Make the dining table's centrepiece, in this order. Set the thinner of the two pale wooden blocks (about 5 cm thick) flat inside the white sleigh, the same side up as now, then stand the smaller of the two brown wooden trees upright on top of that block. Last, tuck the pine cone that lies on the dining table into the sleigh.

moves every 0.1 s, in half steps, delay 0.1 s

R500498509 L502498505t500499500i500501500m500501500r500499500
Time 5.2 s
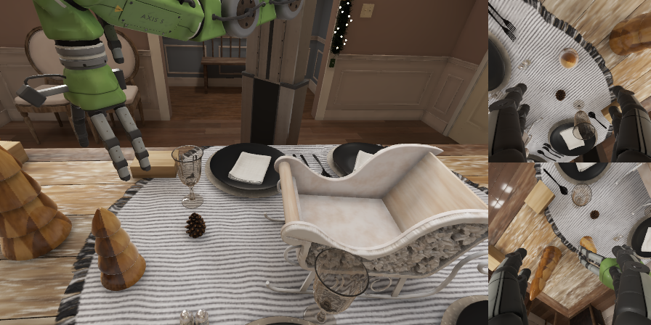C534 R432523377500600500575500434126t518426647i518574647m482574647r482426647e450488448 L445560350500600500425500566126t518574647i518426647m482426647r482574647e496507408

R490498513500502500500 L499500515500496500500t500495500i500505500m500505500r500495500
R471498515500506500500 L496506531500488500500i500505500m500505500r500495500
R449496523500510500500 L495510544500480500500t500495500i500505500m500505500r500495500
R430498531500514500500 L495512548500470500500t500497500i500504500m500504500r500496500
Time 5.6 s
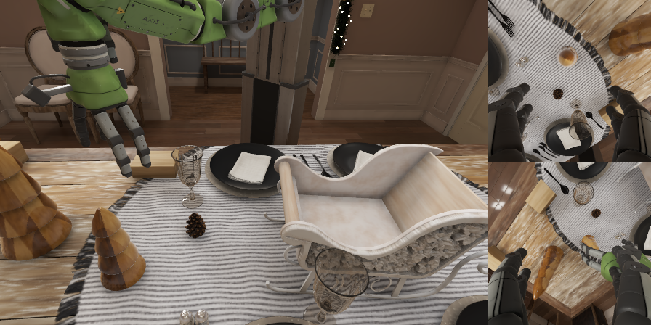C534 R427523379500600500573500431126t518426647i518574647m482574647r482426647e447488449 L445562354500600500420500560121t518569647i518432647m482432647r482568647e497511411

R416496538498516499500 L493510548500464500500t500497501i500507502m500507502r500493502
R411498542498518499500 L494512546500460500500t500484503i500526503m500526503r500475503
R416498542500516500500 L495512548500460500500t500499500i500502500m500502500r500498500
R424498539499516502500 L494512550500460500500t500490501i500515501m500515501r500484501
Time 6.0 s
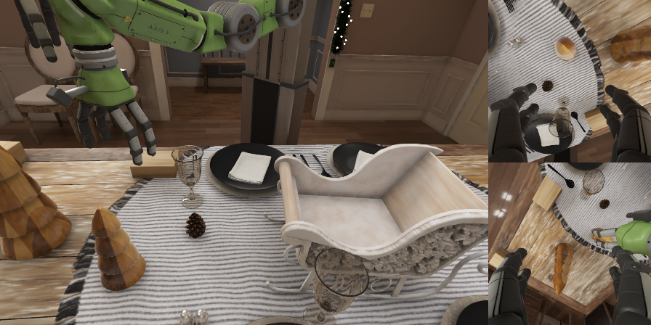C534 R409524385501600500564500423126t518426647i518574647m482574647r482426647e438489452 L443564364499600500407499536094t518558649i518448649m482448649r482553649e498518417

R436496536499514502500 L495514553500460500500t500508498i500486497m500486497r500513497
R448496535500512500500 L494516555500460500500
R459496529502508501500 L494516559500460500500
R470498526502506501500 L492516563500460500500
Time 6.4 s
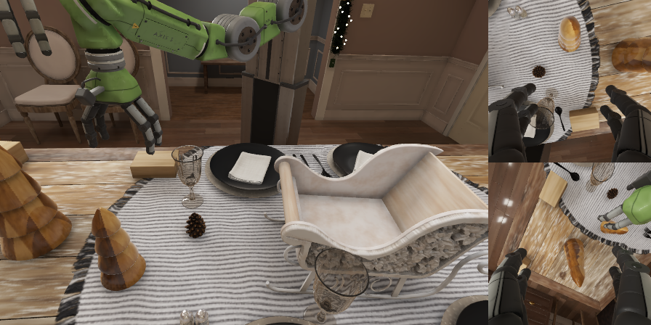C534 R397523391500600500557500418126t518426647i518574647m482574647r482426647e431488455 L442568374499600499400499508114t518565647i518436647m482436647r482564647e499524424

R482498518499504502500 L492518563502460501500
L492518563502460501500
L492518563500460500500r500501500
L492516563500460500500
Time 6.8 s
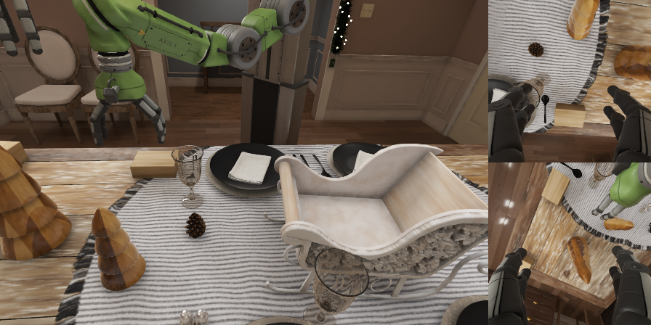C534 R394523392500600500556500417126t518426647i518574647m482574647r482426647e430489456 L440571385499600499402499482116t518566647i518434647m482434647r482565646e500529430

L492516565502460501500
L492516563502460501500
L491516562500460500500
L491516562500460500500
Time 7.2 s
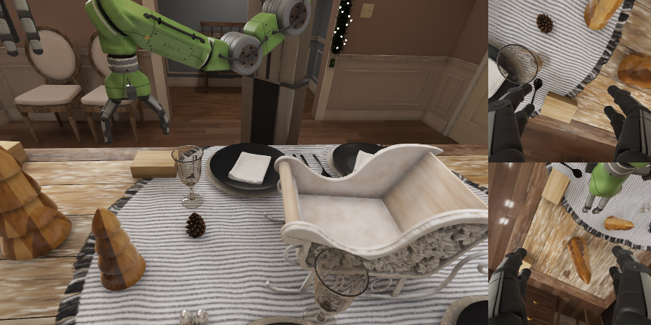C534 R394523392500600500556500417126t518426647i518574647m482574647r482426647e430489456 L438575398499600499411498455116t518566647i518434647m482434647r482566646e502534437

L491516562502460501500
L491518562502460501500
L492518563503460499500
L491520562501460498500
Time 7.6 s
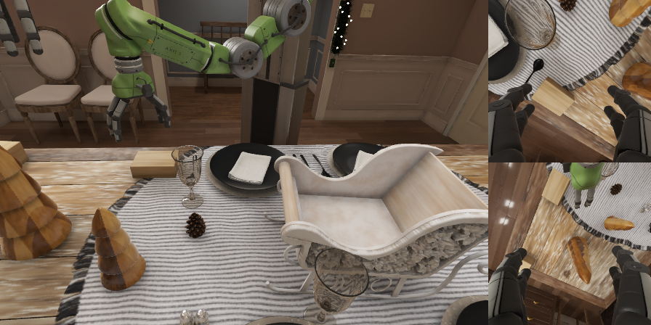C534 R394523392500600500556500417126t518426647i518574647m482574647r482426647e430489456 L436579412499600499430499429116t518566647i518434647m482434647r482566646e503539444

L491522560500460500500
L492526558502460501500
L491528556502460501500
L490532553502460501500
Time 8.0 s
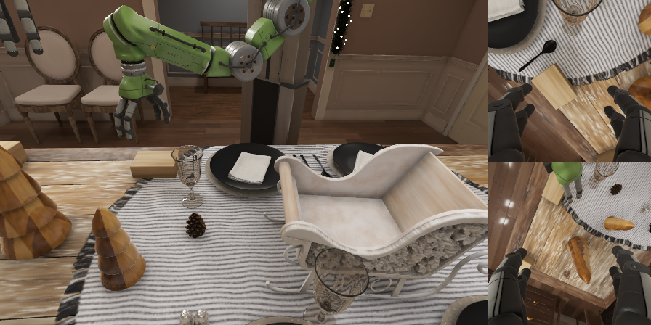C534 R394523393500600500556500417126t518426647i518574647m482574647r482426647e430489456 L433585424499600499453499412116t518566647i518434647m482434647r482566646e504542449

R504498506 L493538548500460500500
L495544544500460500500
L495548539500460500500
L495548533502462501500
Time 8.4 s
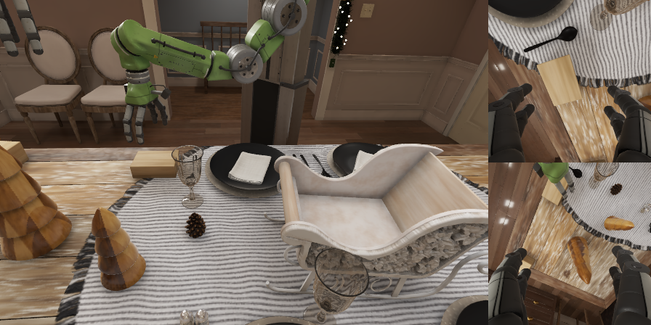C534 R394523393500600500556500417126t518426647i518574647m482574647r482426647e430489456 L432594433500600499479499402116t518566647i518434647m482434647r482566646e505545453

L498546528502466501500
L498542523500472500500
L499538517500478500500
L499532511499484502500
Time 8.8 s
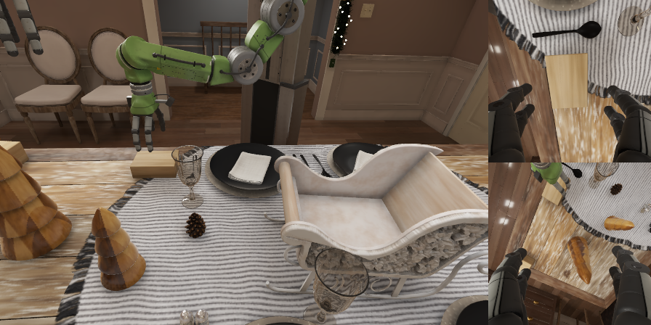C534 R394523393500600500556500417126t518426647i518574647m482574647r482426647e430489456 L431602438501600500498500400116t518566647i518434647m482434647r482566646e506546454

L501522507
L502508505502496501500
L504500502
L502498501500500500500
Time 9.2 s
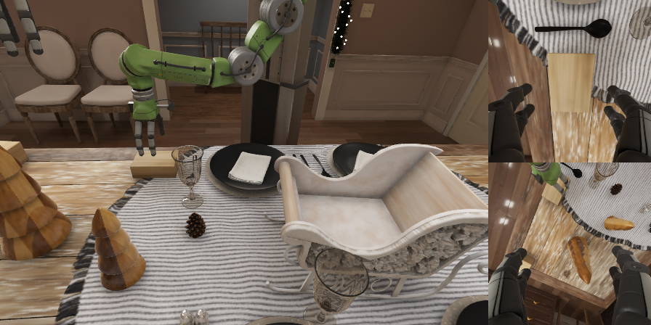C534 R394523393500600500556500417126t518426647i518574647m482574647r482426647e430489456 L431606439500600500504500400116t518566647i518434647m482434647r482566646e506547455

hold
L502498501
hold
L504498502
L504496502
hold
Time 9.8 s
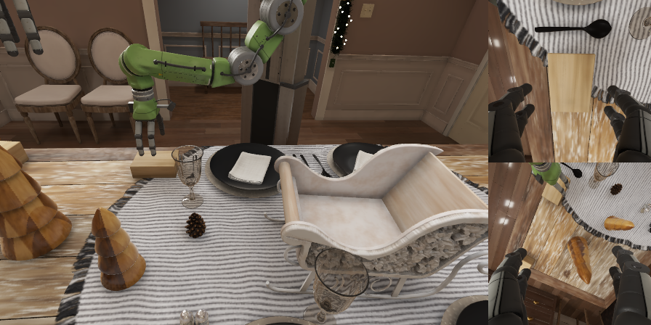C534 R394523393500600500556500417126t518426647i518574647m482574647r482426647e430489456 L431606439500600500504500400116t518566647i518434647m482434647r482566646e506547455

hold
hold
L502518501
L503540499
L503560499
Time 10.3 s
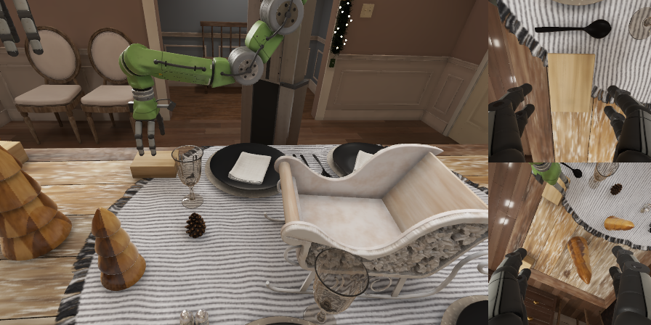C534 R394523393500600500556500417126t518426647i518574647m482574647r482426647e430489456 L431608439501600500504500400116t518566647i518434647m482434647r482566646e506547455

L503566499
L502564501
L503558499
L500544500
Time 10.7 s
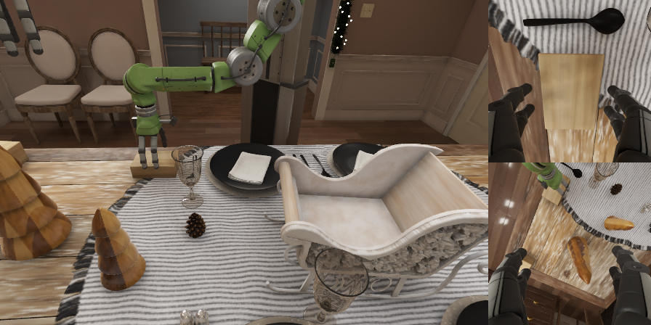C534 R394523393500600500556500417126t518426647i518574647m482574647r482426647e430489456 L431621438501600500504500400116t518566647i518434647m482434647r482566646e505546455

L502530501
L502514501
L504504500499500502500
hold
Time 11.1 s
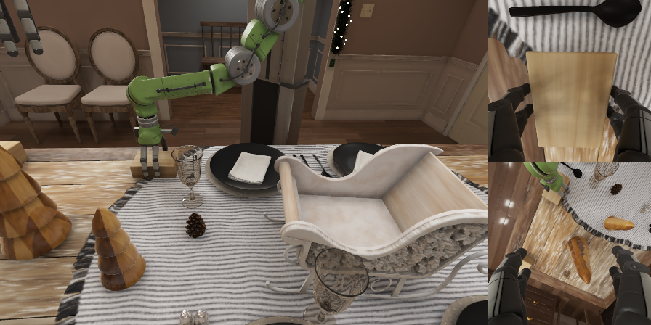C534 R394523393500600500556500417126t518426647i518574647m482574647r482426647e430489456 L431627438500600500504500400116t518566647i518434647m482434647r482566646e504546454

L502498501
Lt500497500i500503500m500503500r500497500
Lt500491500i500509500m500509500r500491500
Lt500488500i500512500m500512500r500488500
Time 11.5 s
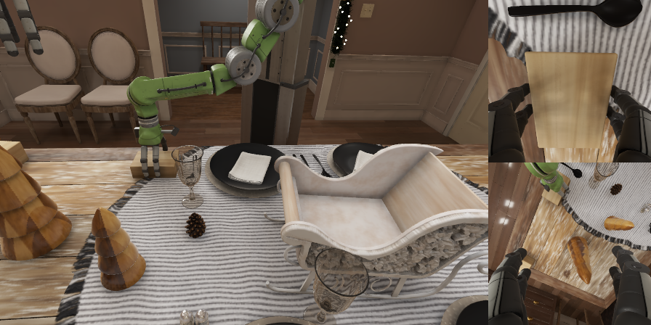C534 R394523393500600500556500417126t518426647i518574647m482574647r482426647e430489456 L431627438500600500504500400109t518563647i518438647m482438647r482563647e505546454

Li500512500m500512500r500488500
Lt500494500i500512500m500512500r500488500
Lt500500501i500510501m500510501r500490501
Lt500484502i500531499m500531499r500468499
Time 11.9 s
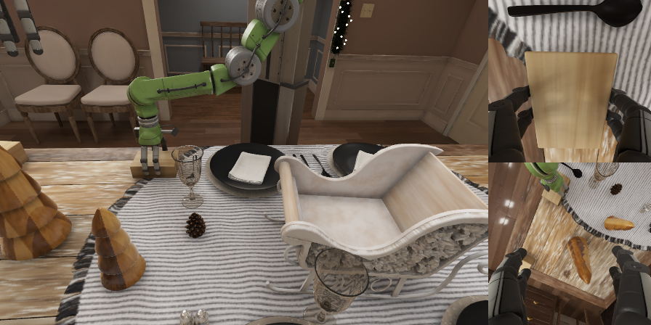C534 R394523393500600500556500417126t518426647i518574647m482574647r482426647e430489456 L431627438500600500504500400097t518557647i518445646m482445646r482557646e505546455

Lt500468499i500551492m500550492r500448492
L502494501t500462497i500555488m500555488r500441488
L502476501
L504450500499498502500
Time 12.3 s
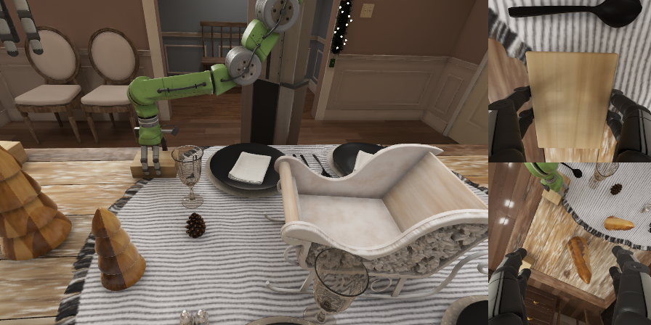C534 R394523393500600500556500417126t518426647i518574647m482574647r482426647e430489456 L431627438500600500504500400093t518556647i518447647m482447647r482556646e505546455

L515424496499494502500t500464497
L530408492500488500500
L541398488501484498500
L546396486501482498500
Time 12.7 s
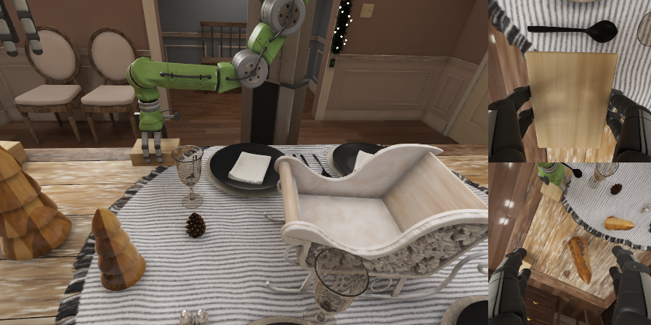C534 R394523393500600500556500417126t518426647i518574647m482574647r482426647e430489456 L436609437499600500511500401093t518556647i518447647m482447647r482556646e512549455

L552398483501480498500
L555400477501480498500
L559406473502478496500
L562412467502478496500
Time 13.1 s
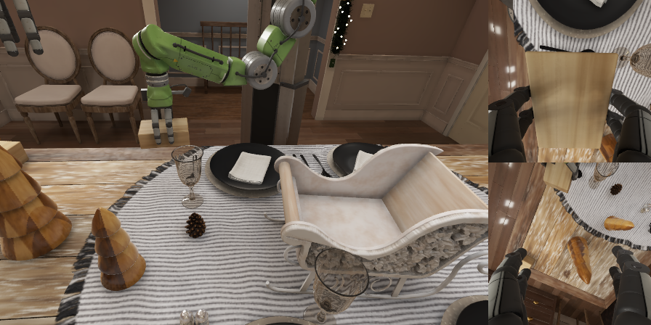C534 R394523393500600500556500417126t518426647i518574647m482574647r482426647e430489456 L445591433499600500523500403093t518556647i518447647m482447647r482556646e516550455

L562424463502478496500
L561436460499480497500
L568444455499478497500
L577450446499476497500
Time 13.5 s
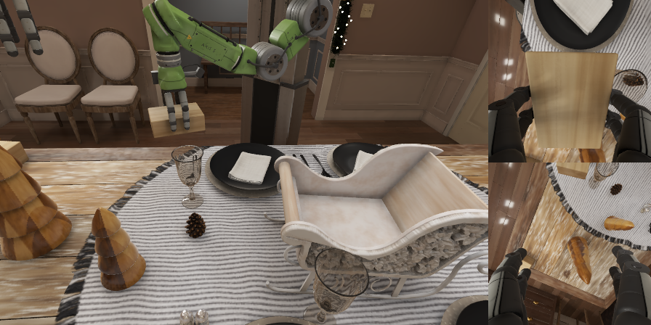C534 R394523393500600500556500417126t518426647i518574647m482574647r482426647e430489456 L460575424500600501540501408093t518556647i518447647m482447647r482556646e525540454

L583456437502474496500
Re498500499 L585466432502474496500e536450499
L587472428501474498500
L587480428499474497500
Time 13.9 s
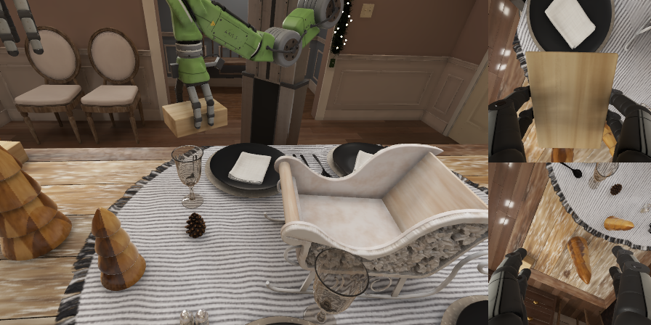C534 R394523393500600500556500417126t518426647i518574647m482574647r482426647e430489456 L477568410501600502556501417093t518556647i518447647m482447647r482556646e533531454

L589484429499472497500
L591488430499472497500
L592488431499472497500
L593490434499474497500
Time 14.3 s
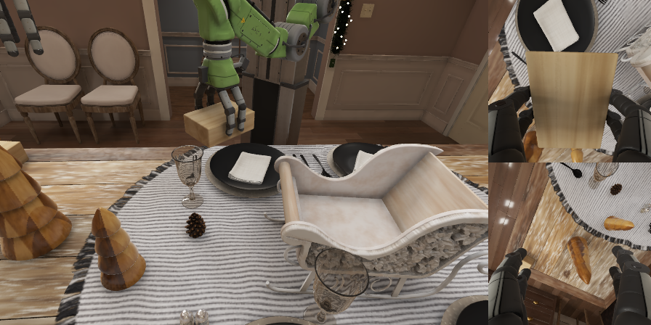C534 R394523392500600500556500417126t518426647i518574647m482574647r482426647e430489456 L495566395501600503571501429093t518556647i518447647m482447647r482556646e537528453

L595490434499474497500
L596490437498474499500
L598490438498474499500
L599490441496474498500
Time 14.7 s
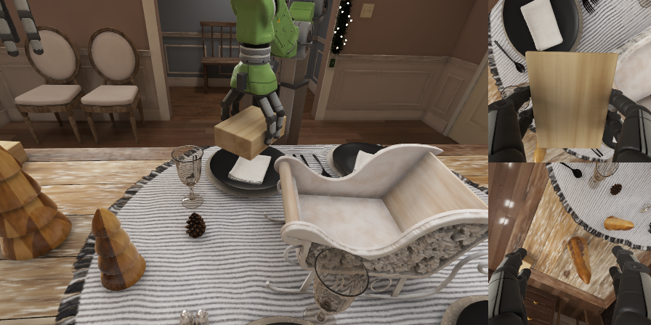C534 R394523392500600500556500417126t518426647i518574647m482574647r482426647e430489456 L514564382500600503582502443093t518556647i518447647m482447647r482556646e539527449

L600488443496474498500
L602488449496474498500
L602488449498474499500
L601488450498474499500
